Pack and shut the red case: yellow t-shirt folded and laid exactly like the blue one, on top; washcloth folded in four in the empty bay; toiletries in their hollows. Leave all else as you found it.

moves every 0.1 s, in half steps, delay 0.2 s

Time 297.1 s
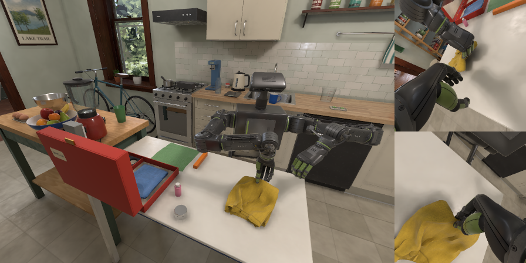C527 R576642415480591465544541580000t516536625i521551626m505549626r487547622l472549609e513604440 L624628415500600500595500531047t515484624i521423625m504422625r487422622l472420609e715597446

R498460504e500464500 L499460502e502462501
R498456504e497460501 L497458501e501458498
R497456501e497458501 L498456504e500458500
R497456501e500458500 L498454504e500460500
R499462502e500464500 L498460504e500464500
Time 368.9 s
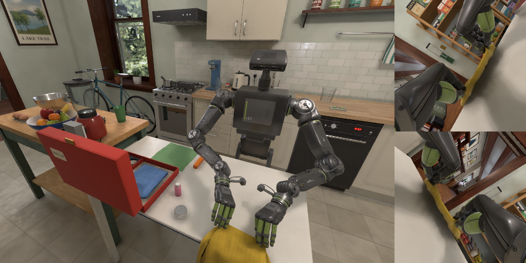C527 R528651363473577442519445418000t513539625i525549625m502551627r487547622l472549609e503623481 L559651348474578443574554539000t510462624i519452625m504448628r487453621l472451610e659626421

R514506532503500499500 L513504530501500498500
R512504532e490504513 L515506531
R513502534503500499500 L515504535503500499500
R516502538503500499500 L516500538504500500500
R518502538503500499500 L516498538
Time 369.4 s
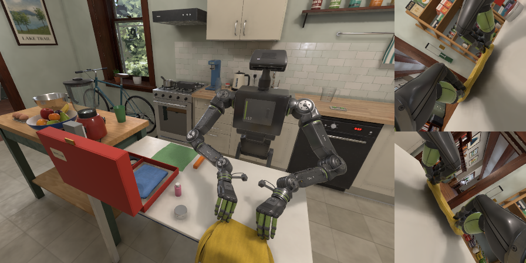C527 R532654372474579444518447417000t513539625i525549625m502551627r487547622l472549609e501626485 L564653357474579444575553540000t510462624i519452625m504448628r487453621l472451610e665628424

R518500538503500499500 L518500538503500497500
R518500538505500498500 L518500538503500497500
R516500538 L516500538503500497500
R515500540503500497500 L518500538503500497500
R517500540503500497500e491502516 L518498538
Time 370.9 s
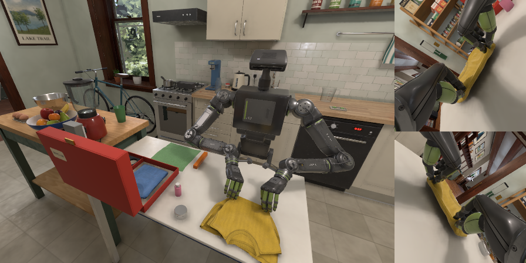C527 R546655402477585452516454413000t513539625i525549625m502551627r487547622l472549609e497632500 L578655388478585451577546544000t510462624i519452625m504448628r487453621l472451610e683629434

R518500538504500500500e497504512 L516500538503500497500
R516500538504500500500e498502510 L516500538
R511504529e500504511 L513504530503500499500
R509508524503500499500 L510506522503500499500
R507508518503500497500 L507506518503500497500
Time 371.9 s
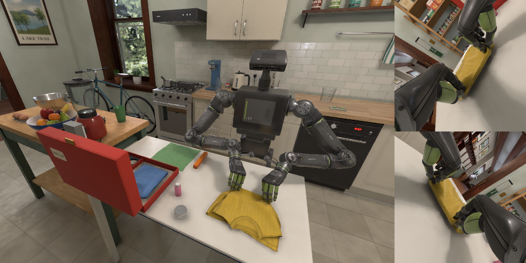C527 R553658417480588457515459410000t513539625i525549625m502551627r487547622l472549609e498635506 L585658403480588457578541547000t510462624i519452625m504448628r487453621l472451610e690630441

hold
hold
R499498502
hold
R499500502
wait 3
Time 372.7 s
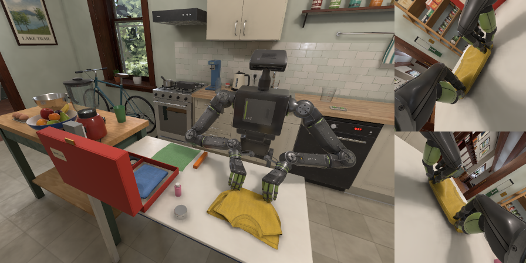C527 R554659419480588457515460410000t513539625i525549625m502551627r487547622l472549609e498636507 L585658404481588457578540547000t510462624i519452625m504448628r487453621l472451610e690630441

R497498503503500497500t504520492i495490496m502493496r500503500l499503501 L505498498503500499500t507481493i501509496m500508495r500497501l500497500
R494498504508500497500t503503498i497502500m501507499r499512501l498511502 L509498495508500497500t506497498i502491502m500494498r500491501l498489501
R493496506508500497500t502484500i498521501m501518499r499523502l498522501 L508498497509500495500t505515500i502477501m500481498r498475501l499476501
R495496507508500497500t503477500i500524501m501520499r500523500l500523500 L505498502509500495500t504523500i500475500m501478498r499473500l500476500
R497496507509500495500t502477500i499524499m501515498 L505496504508500497500t501523501i500479498r501481499
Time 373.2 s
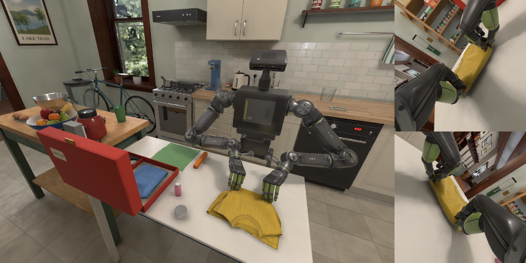C527 R553659419481590460514463408000t512539624i522552626m503555627r487554622l471556611e497635507 L587658404482590461579537549000t513460623i521446626m504444627r487447622l471444610e691629440

R499494506509500495500t500488500i499513498m501511499r501509498l501509499 L505494504508500497500t500511500i500490499m500491499r502491499l502492499
R499496506508498497500t500496500i499505499r500506499l502506499 L505494504508500497500l501495499
R499496506508498497500i500501499m500504500r500504500l501504499 L505496504508500497500r500499500
R498496505508500497500 L505498504509500495500
R498496505509500495500 L505496504509500495500
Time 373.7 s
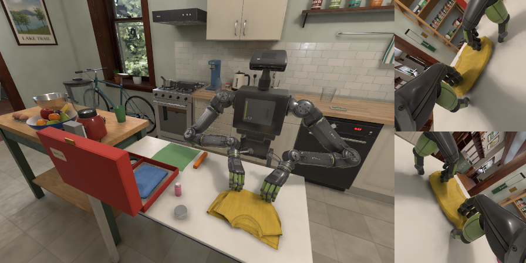C527 R553659421485593468514470406046t515516624i521578626m504577625r487576621l472578610e496634506 L588658404485593468580531551046t515484624i521423625m504423625r488422622l472421610e691626438

R499498508509500495500 L503496503508500497500
R499496508508500497500 L503494503508500497500
R499484506506500496500 L503484503506500496500
R498472504506500496500 L504472502506500496500
R498468504505500498500 L502468501506500496500
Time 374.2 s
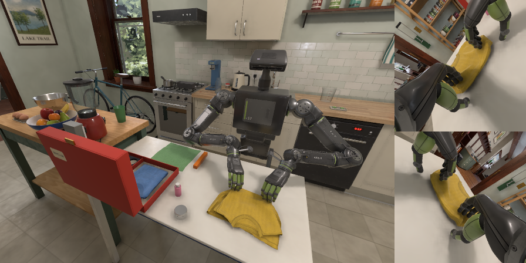C527 R552658423488596475513477404047t515516624i521578625m504578625r487578622l472580609e495632504 L589657405489596475581524554046t515484624i521423625m504423625r488422622l472420609e691624435

R501468503505500498500e494482480 L501466503505500498500
R499466502505500498500e492482479 L501468503505500498500
R496466500505502498500 L501468498505500498500
R485472480509508495500 L493472477510494498500
R474478456510512493500 L487476455512486497500
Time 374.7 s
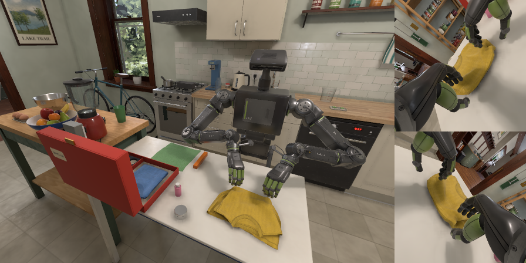C527 R552650423491598480512481402047t515516624i521578625m504578625r487578622l472580609e493628500 L590649405491598480582519555046t515484624i521423625m504423625r488422622l472420609e690620431

R466480444512516492500 L485480443513482495500e461490465
R464480443512518492500 L484480443513482495500
R466478444510516491500 L485480445512484497500
R467482446510516493500 L484482447512484497500
R471494446511514494500 L480494445511486496500
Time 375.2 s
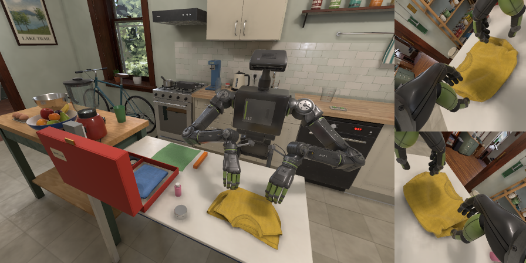C527 R545645410495600492498491400047t515516624i521578625m504578625r487578622l472580609e495624491 L587644393497600491574508567046t515484624i521423625m504423625r488422622l472420609e681618423

R476506444511512494500 L475508443511488494500
R477512442509512495500 L475514443511488494500
R477514442509512495500 L474514445510488493500
R477512442511512496500 L474514445509488495500
R477512442511512496500 L474512445509488495500
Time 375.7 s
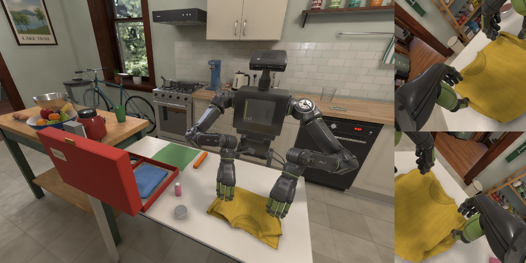C527 R538646395501600502485503401047t515516624i521578625m504578625r487578622l472580609e500620480 L581645377502600503565497576046t515484624i521423625m504423625r488422622l472420609e668617417

R479512443511512496500 L475512443510488493500
R479512447509510495500 L477512448510490493500
R488506468505506498500 L485506469505494498500
R495500491
Re496492498
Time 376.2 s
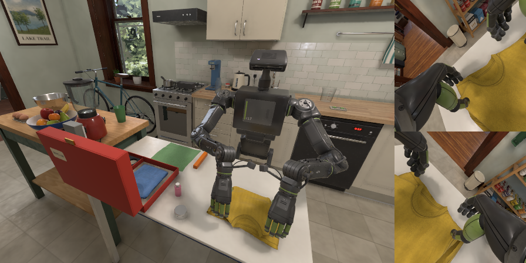C527 R532650380506599513476514404047t515516624i521578625m504578625r487578622l472580609e509614469 L575649363506599513557486581046t515484624i521423625m504423625r488422622l472420609e652614412

hold
L499498502
R499502502 L497502501
R503516499503500499500 L497516503503500497500
R505530498506500496500 L494530504506500496500
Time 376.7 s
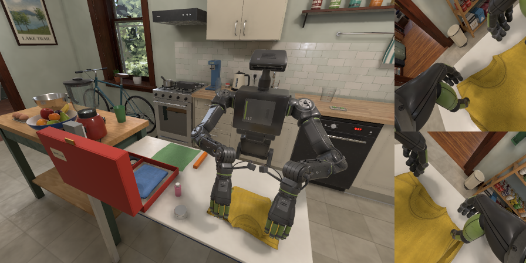C527 R532650380506599513475514404047t515516624i521578625m504578625r487578622l472580609e509612468 L575649362506599513557486581046t515484624i521423625m504423625r488422622l472420609e651614412

R505538498509500495500 L494536504508500497500
R503536497508502497500 L494534504508500497500
R503526499 L496526505
R501516503501500498500 L498516504501500498500
R501512503 L501510503
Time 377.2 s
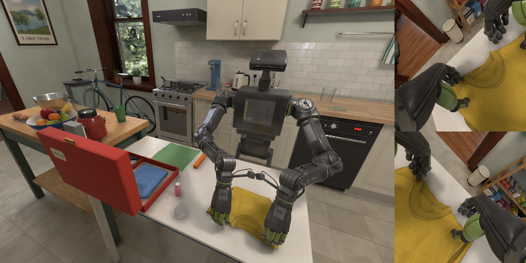C527 R533659379508598519475520405047t515516624i521578625m504578625r487578622l472580609e513613466 L573657363508598519556480580046t515484624i521423625m504423625r488422622l472420609e648616413

R501510503 L501510503
hold
R499500502 L501506503m500500501
hold
Li500499501m500499501
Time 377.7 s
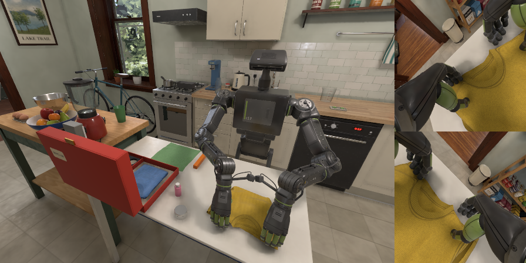C527 R534662379509598519476521405047t515516624i521578625m504577625r487578622l472580609e514615466 L573659363508598518556480580046t515484624i521423625m504423625r488422622l472420609e647617414

R499498502499500502500
R499498502497500503500 L502504505497500501500m500498501
R501496503492500503500 L502504505492500503500
R500496504489500504500 L502502505492500503500i500498500m500498501
R500496504489500504500 L502500505492500503500m500498501
L502500505495500502500i500498500
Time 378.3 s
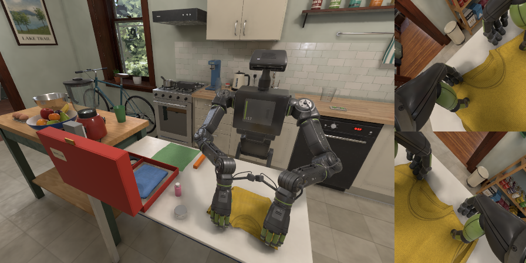C527 R534661379507599515475516405047t515516624i521578625m504577625r487578622l472580609e513615467 L573659363507599514557485581045t515484624i521424626m504424625r488422622l472420609e649618414

R501496503497500501500 L501498503i500498500m500498500
hold
hold
R500498504503500499500t500506500i500496500m500496500r500495500l500495500 L501498503503500499500t500495500i500504500m500504500r500505500l500505500
R500498504505500498500 L503498503505500498500i500505500m500505500
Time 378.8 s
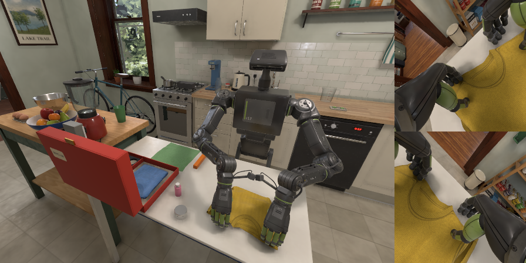C527 R534661379505599511475512404047t515516624i521578625m504577625r487578622l472580609e512617469 L573660363505599511557488581047t515484624i521422625m504422625r488422622l472420609e651619415

R500496504505500498500t500506500i500496500m500496500r500495500l500495500 L502498505505500498500i500505500m500505500r500505500l500505500
R501496507503500497500t500505500i500496500m500496500r500494500l500495500 L501498507505500498500t500497500i500505500m500505500r500505500l500505500
R501498507503500497500t500504500i500496500m500496500r500494500l500495500 L503498508505500498500t500497500i500505500m500505500r500505500l500505500
R500498509505500498500t500504500i500496500m500496500r500494500l500495500 L504498506503500497500t500497500i500505500m500505500r500506500l500505500
R501498507505500498500t500504500i500496500m500496500r500494500l500495500 L504498506503500497500t500497500i500506500m500505500r500506500l501505500
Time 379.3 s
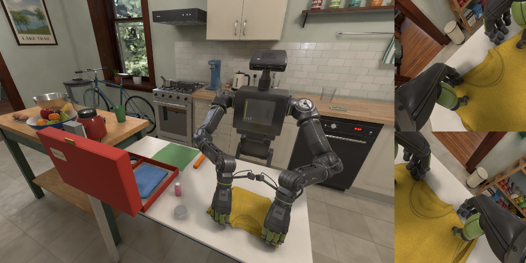C527 R534661380507599515475516405033t515523625i521572625m504572625r487570622l472572609e512616469 L574659364507599515557483581035t515478624i521428626m504429625r488430622l472428609e650618414

R501498507505500498500t500504500i500496500m500496500r500494500l500495500 L503500508505500498500t500496500i500506500m500505500r500506500l501505500
R501498507505500498500t500505500i500496500m500496500r500494500l501495500 L503500508506500496500i500506500m500505500r500506500l500505500
R501498507505500498500t500505500i500496501m500496501r500494500l501495500 L504498506506500496500t500496500i500506500m500505500r500506500l500505500
R501498507505500498500t499505500m500496501r500494500l500495500 L504498506505500498500t500496500i500506500m500505500r500506500l500505500
R501498507505500498500t499505500i500495500m500495500r500494500l500495500 L504500506505500498500t500496500i500506500m500505500r500506500l500505500
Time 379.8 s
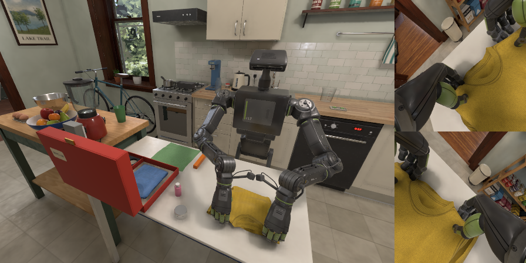C527 R534661381509598520475522406021t516530625i521566625m504565625r487560622l472564609e512616468 L575660365510598520556478580022t515474624i521437626m504437625r488439622l472436609e649617414

R500498509505500498500t500505500i500493500m500494500r500494500l500495500 L503500508505500498500t499495500i500506500m500505500r500506500l500505500
R500500509505500498500t500505500i500493500m500494500r500494500l500495500 L501500507505500498500t499495500i500506500m500505500r500506500l500505500
R501500507503500497500t500505500i500493500m500494500r500494499l500495500 L504500506503500497500t500495500i500507499m500505500r500506499l500505500
R501500507503500497500t500506499i500493499m500494499r500495499l500495500 L504500506503500497500t500494500i500507499m500505500r500506499l500506500
R501500507503500497500t500506499i500493499m500494499l500495500 L504500506503500497500t500493500i500507499m500505500l500506500
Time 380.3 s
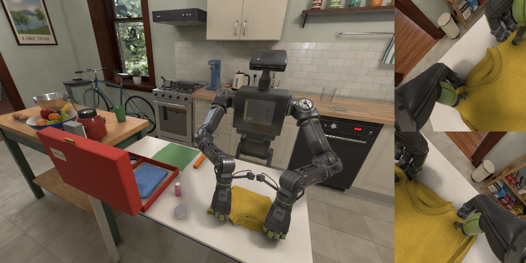C527 R535661383511596525476527407006t515537625i521558626m504557626r487551622l472556609e513615467 L576660367511596525556473579009t515469625i521445626m504445625r487448622l472444609e648617414

R501500507t500506500i500493499m500494500l500495500 Li500506498m500506500r500502500l501505500
Rt500507500i500493499m500495500 Li500504499m500501500
Rt500504499 Lt502476492i498513495m500506497
Rt502522491i498487495m500493496 Lt504460482i497522490m501510494
Rt504538480i497479490m501489493 L501500503t507450471i496528485m501514492
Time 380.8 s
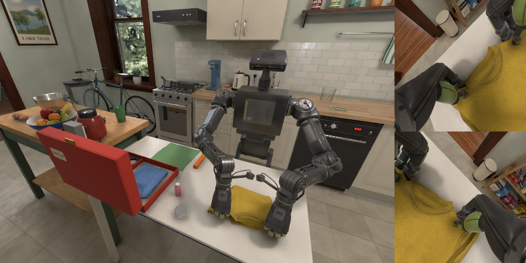C527 R535661384512596526476529407000t515538626i522552626m504551627r487547621l472549609e513615467 L576660367513596527555471578005t515468626i522448626m504449626r487453622l473451609e648617413

Rt506549470i497472485m501486491 Li497528485
hold
Ri497473486m500486492
hold
hold
R500488504 L502492505497500501500
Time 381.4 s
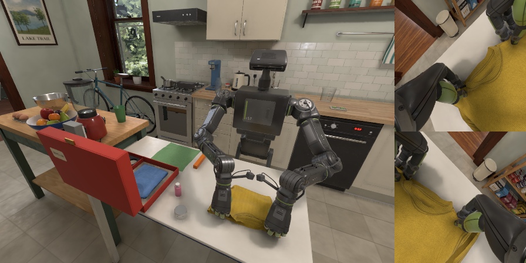C527 R535662384512596527476529407000t515542625i521552626m505551626r487547621l472549609e513615467 L576660367513596527555471578002t515466625i521449626m506450626r487453622l473451609e648617413

R501480507497500501500 L503482508
R502474510497500503500t507545471 L503476508497500501500e511490494
R502474510 L501474507497500503500
R502472510497500501500 L504474506
R503474508 L504474506497500501500
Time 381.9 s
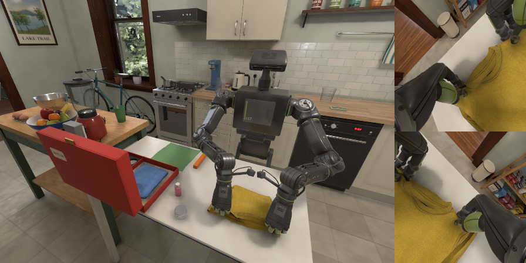C527 R535658385511596525476527407000t515542625i521552626m504550626r487547621l472549609e512615468 L577656368512596525556473579001t515465625i521449626m507449626r487453622l473451609e650616413

R503474508497500501500 L501474507
R502474510 L501474507497500501500
R502474510497500501500 L501474507497500501500
R502476510497500501500 L501476507497500501500
R502484505 L502484505
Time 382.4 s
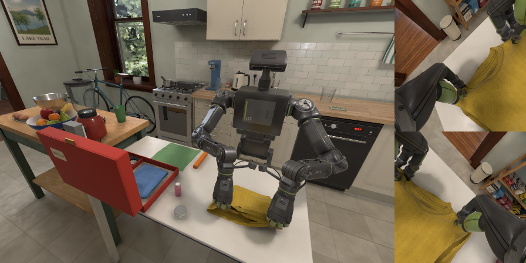C527 R536652386510597523476525406000t515542625i521552626m504550626r487547621l472549609e510614468 L577651369511597523556475579001t515465625i521449626m507449626r487453622l473451609e652614412

hold
hold
R499498502
hold
hold
hold
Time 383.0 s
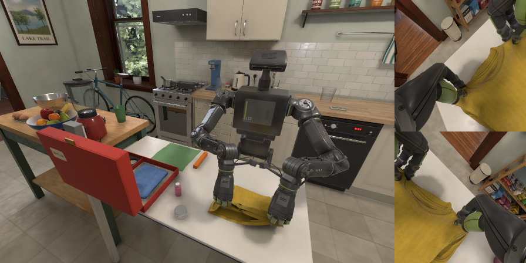C527 R536649387510597522476524406000t515542625i521552626m504550626r487547621l472549609e509614469 L578648370510597522556476579001t515465625i521449626m507449626r487453622l473451609e653613412

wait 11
R498508499503500499500 L498508499503500499500
R496520494503500497500 L496520494505500498500
R496526489505500498500 L495526491506500496500
R493526490505500498500 L495524491506500496500
R495524491506500496500 L494522493505500498500
R495524491506500496500 L496524494505500498500
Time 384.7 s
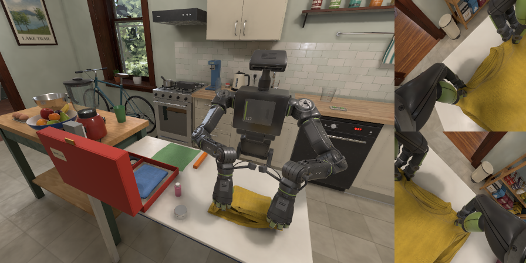C527 R536653386511596525476527407000t515542625i521552626m504550626r487547621l472549609e511614468 L577652369512596525555472578001t515465625i521449626m507449626r487453622l473451609e651614412

R495524491505500498500 L496524494505500498500
R496522494505500498500 L496522494505500498500
R497514497 L497512497
L499504502
hold
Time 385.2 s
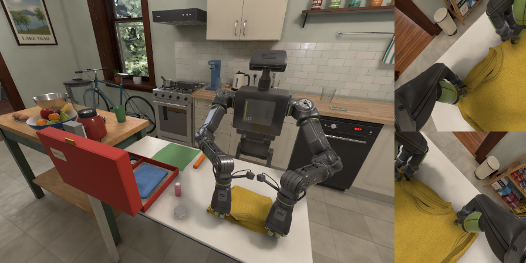C527 R535660383514594531477534409000t515542625i521552626m504550626r487547621l472549609e515613465 L576659366514594531555467577001t515465625i521449626m507449626r487453622l473451609e646614412

hold
R499498502497500501500t507544472m501487492 L499500502498500499500t506453473l499500500
R499498502495500502500t504531483i498483492m500496496r500507502l498506501 L500498500495500502500t504466483i498516492m498505495r499493501l498494501
R500498500492500503500t501501497i500507500m500513500r499515501l498515501e491498505 L498496499492500503500t501493496i500494499m499487500r499485501l497482501
R499496497492500503500t500478500i499519500m500523501r499524501l500527500 L498498499492500503500t499515500i499479500m498478500r500478500l500475500
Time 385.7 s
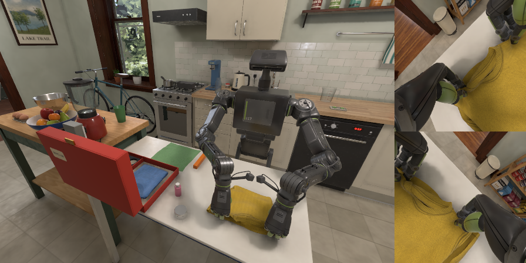C527 R534661383514594531477533409000t515542625i521552626m504550626r487547621l472549609e515613465 L576659366514594531555467577001t515466625i521449626m507449626r487453622l473451609e645615412

R499494497494500504500t500473500i498519499m501519500r500521499l502521499 L496496498494500504500t499520500i499480500m499482499r500479499l501481499
R499498497495500502500t500475501i498519499m501514500r501513499 L496496498495500502500t499521500i499480498m499486499r501487499
R499496497493500501500t500490500i499509499r501506499l501505499 L496496498493500501500t500508500m499491500r501493500l501494499
R499496497492500503500t500498500i500503500m500503500 L496498498492500503500t500501500i499492499m500496501
R499496497494500504500t500501500 L496498498494500504500
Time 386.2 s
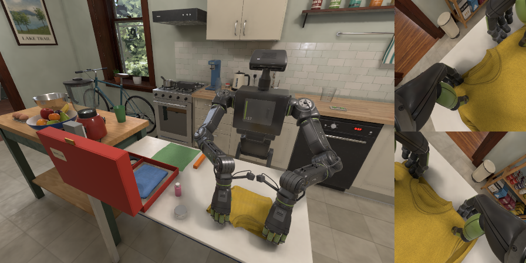C527 R534661382511596525476527407038t515520624i521572626m504573625r487573622l472576609e513613466 L575659365512596525555473579038t515481624i521428625m504427625r487427621l472426610e647615413

R499496497495500502500 L499496497494500504500
R499496497494500504500 L497496497494500504500i500500501
R499498497494500504500 L496498498494500504500t500495500m500501500r500503500l500503500
R499498497493500501500 L496498498495500502500t501491499i501503500m500502499
R496498498493500501500 L496496498493500501500t501487498i500506500m500504499
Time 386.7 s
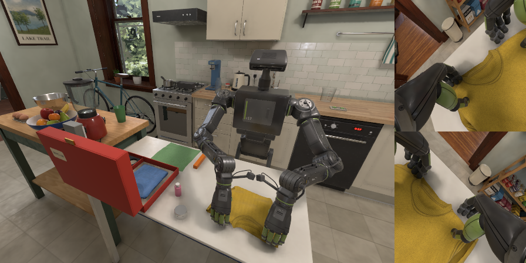C527 R534660380508598519476521405043t515518624i521576626m504576625r487576621l472578609e512614467 L574659363509598519556480580045t515482624i520420625m504424626r488424622l472422609e649616413

R496498498494500504500 L496496498492500503500r500502500l500502500
R499496497494500504500 L496496498494500504500t499508501i500501501m500499501r500497500l500497500
R501484498 L497484497
R500470500497500501500 L498470499497500501500
R501456507492500503500 L501456507492500503500m500499500
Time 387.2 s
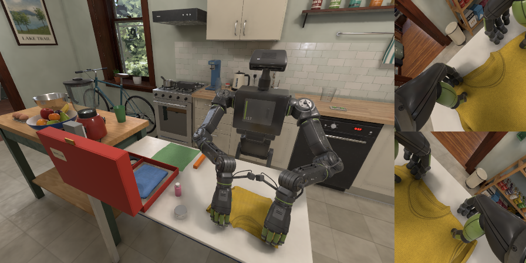C527 R533660378506599513475514404043t515518624i521576626m504576625r487576621l472578609e512615468 L573659362506599513557486581030t516471623i520426625m504427625r488427622l472425609e650617414

R505454519487500505500 L507452518486500507500
R512458533483500508500 L512458532483500508500
R517468540483500508500 L515466540484500506500
R511482529 L510480528491500505500
hold
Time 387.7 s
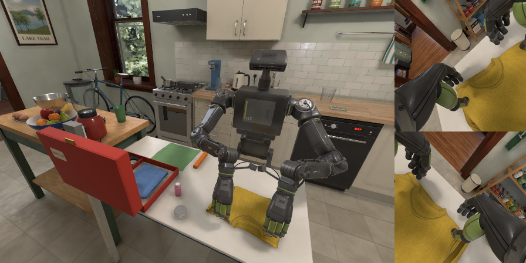C527 R534650381502600504475505403043t515518624i521576626m504576625r487576621l472578609e507616471 L574649365502600504557496582042t515481624i521424626m504425626r488424622l472422609e655617414

hold
hold
hold
L502496505
R503494503
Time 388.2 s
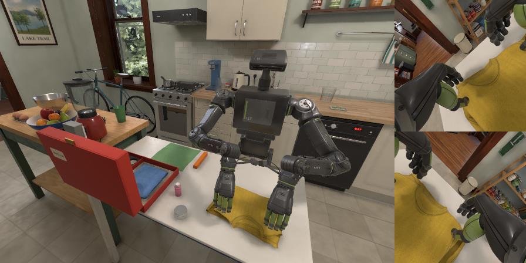C527 R535649384500600500475500403043t515518624i521576626m504576625r487576621l472578609e506617474 L575647368500600500557500582042t515481624i521424626m504425626r488424622l472422609e659618415

hold
R501496503
hold
hold
R499510508 L504510506
R499524513 L509522508
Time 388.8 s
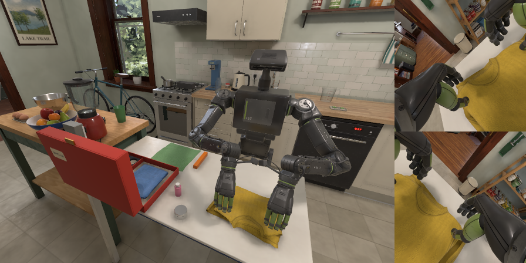C527 R536648384500600500475500403043t515518624i521576626m504576625r487576621l472578609e506617473 L575647368500600500557500582042t515481624i521424626m504425626r488424622l472422609e659618415

R498530514 L511528509e515506506
R498528514 L510528511
R497528516 L510528511
R500528515 L509526508
R500522509 L506520507
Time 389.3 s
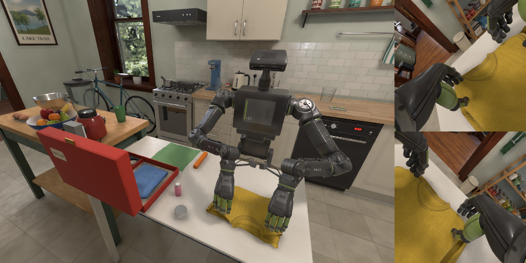C527 R536654387500600500475500403043t515518624i521576626m504576625r487576621l472578609e505620476 L578653370500600500557500582042t515481624i521424626m504425626r488424622l472422609e662619417

R500516504 L501514503
R498512504 L501512503
R499510502 L499510502
L499506502
hold
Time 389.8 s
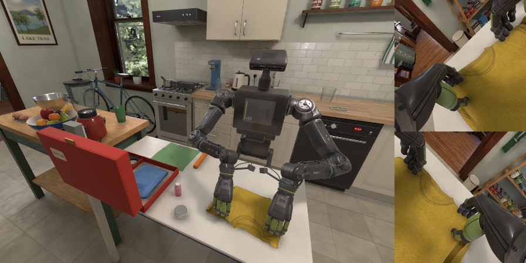C527 R536660389500600500475500403043t515518624i521576626m504576625r487576621l472578609e505623479 L579658371500600500557500582042t515481624i521424626m504425626r488424622l472422609e664622419

R499498502 Lt501500500
hold
Li500501499
hold
R499500502
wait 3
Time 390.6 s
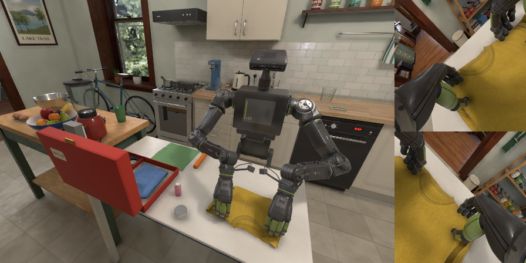C527 R535661388500600500475500403043t515518624i521576626m504576625r487576621l472578609e505624479 L579659370500600500557500582042t515482624i521425625m504425625r488424622l472422609e664622419

Rt500505500i500495500m500495500r500495500l500494500 Lt500495500i500504501m500505500r500505500l501506500
hold
Ri500494500m500495500r500495500l501495500 Lt500495500i500505500m500505500r500505500l500505500
Rt500504500i500494500m500495500r500495500l501495500 Lt500495500i500507500m500505500r500505500l500505500
Ri500494500m500495500r500495500l500495500 Lt500495500i500507500m500505500r500505500l500505500
Rt500504500i500494500m500495500r500495500l500495500 Lt500495500i500506500m500505500r500506500l500505500
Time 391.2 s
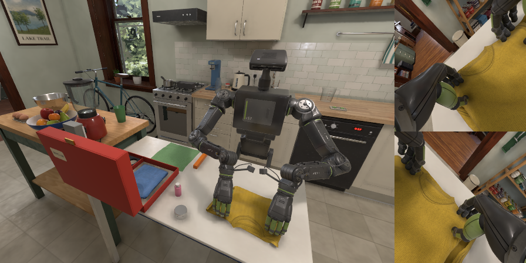C527 R535661388500600500475500403033t515522624i521570626m504570625r487570621l472572609e505624479 L579659370500600500557500582033t515477625i521429626m504430625r488430622l472428609e664622419

Rt499504500i500494500m500495500r500495500l500495500 Lt500495500i500507500m500506500r500506500l500505500
Rt499505500i500494500m500495500r500495500l500495500 Lt500494500i500507500m500506500r500506500l500505500
Rt500505500i500493500m500495500r500495500l500495500 Lt500494500i500508500m500506500r500506500l500505500
Rt500505500i500493500m500495500r500495500l500495500 Lt500494499i500508499m500506499r500506500l500505500
Rt500506500i500493500m500494500r500495500l500495500 Lt500493499i500509499m500506499r500506500l500505500
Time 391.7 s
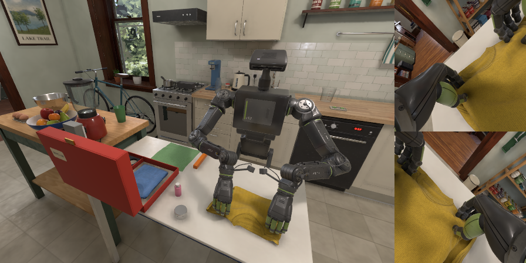C527 R535661388500600500475500403019t515527625i521561626m504562626r487562621l472564609e505624479 L579659371500600500557500582018t515472625i521439626m504438626r488439622l472436609e664622419

Rt500506500i500492499m500494500r500495500l500495500 Lt500493500i500509499m500506500r500506500l500505500
Rt500507500i500491499m500494500r500495500l500495500 Lt500494500i500508499m500505500r500506499l500505500
Rt500508499i499492498m500494499r500495500l500495500 Lt500498499i500509497m500506499r500506499l500505500
Rt500505499i499493498m500494499r500495500l500495500 Li500505498m500507499r500506500l500505500
Rt499504499i499496499m500493499r500494500l500495500 Ll501505500
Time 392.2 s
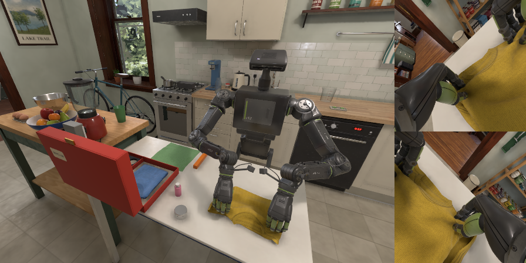C527 R535661388500600500475500403007t515531626i522553626m504555626r487554622l472556609e505624479 L579659370500600500557500582008t515469626i521446627m504445626r488448622l472444609e663622419

Rr500495500l501496500 Li499502499m500506499l501504500
R499500502t500516496i499493497m500497498 Lt501478494i498510496m501504497
Rt503534487i498483493m501493495 Lt503462484i498519491m501508494
Rt505548476i497476488m501489493l500499500 Lt506452474i497526487m501512492l500501500
Rt506550472i497474486m501487492 Li498527486
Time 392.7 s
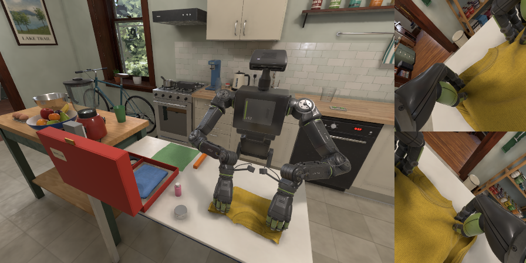C527 R535661388500600500475500403004t515531626i521550625m504551626r487548622l473550609e505624479 L579659370500600500557500582005t516468625i521448626m504449626r487453622l473450609e663622419

hold
Ri496473485m501486492 Lt505455474
Li497527486m496515492
hold
Lt505455474i497528486
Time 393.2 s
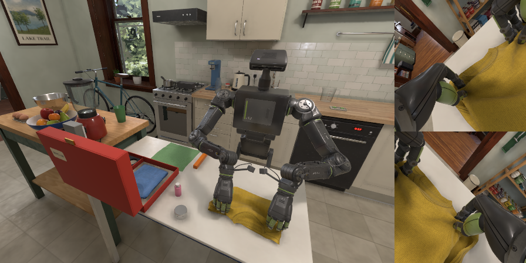C527 R535661388500600500475500403002t516534625i521551626m505552626r487548622l472549609e505624479 L579659370500600500557500582003t517466624i522448626m509448626r487452622l473451609e663622419

Lt506455474i497529485m500516491
hold
Lm501517491
hold
hold
Lt506455474
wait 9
R501490503 L501492503501500498500
R500480504503500499500 L502482505503500497500
R500472504505500498500 L502476505506500496500
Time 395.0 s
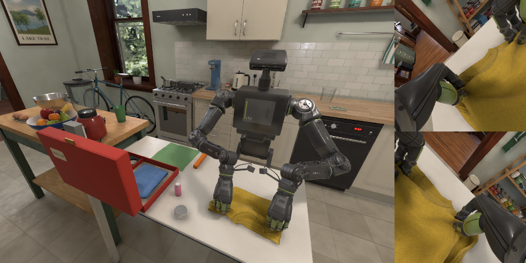C527 R535661388500600500475500403002t516534625i522551626m506552626r487548622l472549609e505624479 L579659371499600500557500582003t516465624i521447626m504447627r487452622l473451609e663622419

R502472505505500498500 L500474504
R502472505505500498500e495482487 L500472504505500498500
R500472504505500498500 L500472504505500498500
R501472503505500498500 L500474504505500498500
R503474503506500496500 L500474504503500497500
